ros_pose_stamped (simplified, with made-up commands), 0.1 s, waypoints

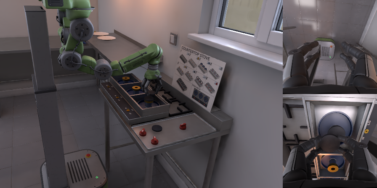R 466 -266 139, 0 0 -100, -100 -5 0, 39, tips 19 -27 146, 18 28 146, -18 27 146, -18 -28 146. L 91 453 121, 0 0 -100, 100 6 0, 60, tips 18 38 147, 18 -38 146, -18 -38 146, -18 38 146. Base. Camera -171 -1370 728, 41 80 -43, 90 -44 5
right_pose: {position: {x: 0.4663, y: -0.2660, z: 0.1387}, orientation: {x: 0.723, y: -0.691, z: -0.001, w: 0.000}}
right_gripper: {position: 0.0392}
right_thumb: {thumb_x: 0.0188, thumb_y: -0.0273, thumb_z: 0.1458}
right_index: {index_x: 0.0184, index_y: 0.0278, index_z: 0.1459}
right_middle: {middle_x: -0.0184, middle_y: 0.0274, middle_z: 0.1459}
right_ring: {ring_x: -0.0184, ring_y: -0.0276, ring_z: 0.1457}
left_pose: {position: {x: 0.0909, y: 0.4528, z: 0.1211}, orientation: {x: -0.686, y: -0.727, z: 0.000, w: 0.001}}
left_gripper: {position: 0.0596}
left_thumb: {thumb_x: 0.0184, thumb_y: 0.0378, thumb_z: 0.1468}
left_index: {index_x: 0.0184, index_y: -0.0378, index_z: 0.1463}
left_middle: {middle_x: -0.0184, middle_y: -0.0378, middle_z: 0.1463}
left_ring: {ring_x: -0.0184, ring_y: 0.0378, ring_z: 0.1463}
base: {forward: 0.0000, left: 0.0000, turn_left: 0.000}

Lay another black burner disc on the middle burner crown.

right_pose: {position: {x: 0.4652, y: -0.2653, z: 0.1396}, orientation: {x: 0.720, y: -0.694, z: -0.002, w: -0.002}}
right_gripper: {position: 0.0242}
right_thumb: {thumb_x: 0.0183, thumb_y: -0.0131, thumb_z: 0.1413}
right_index: {index_x: 0.0184, index_y: 0.0056, index_z: 0.1388}
right_middle: {middle_x: -0.0184, middle_y: 0.0061, middle_z: 0.1391}
right_ring: {ring_x: -0.0184, ring_y: -0.0062, ring_z: 0.1386}
left_pose: {position: {x: 0.0897, y: 0.4535, z: 0.1209}, orientation: {x: -0.687, y: -0.727, z: 0.000, w: -0.001}}
left_gripper: {position: 0.0600}
left_thumb: {thumb_x: 0.0184, thumb_y: 0.0376, thumb_z: 0.1470}
left_index: {index_x: 0.0184, index_y: -0.0385, index_z: 0.1471}
left_middle: {middle_x: -0.0184, middle_y: -0.0385, middle_z: 0.1471}
left_ring: {ring_x: -0.0184, ring_y: 0.0385, ring_z: 0.1471}
base: {forward: -0.0054, left: 0.0536, turn_left: -0.002}
